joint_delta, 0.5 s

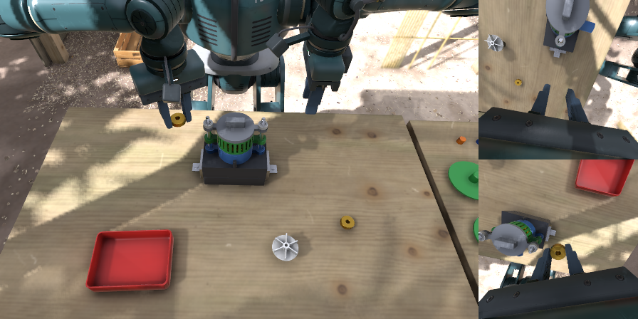R joints 112 32 -86 100 -69 102 -136, 416 -103 206, 1 0 -100, 46 -89 0, 27. L joints 124 41 -96 109 120 -98 -22, 377 151 220, -1 0 -100, -100 0 1, 32. Torso joints 267. Base. Camera 822 7 640, -58 1 -81, -1 100 2

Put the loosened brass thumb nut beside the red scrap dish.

R427650441510396450472491 L478273508365508551579500
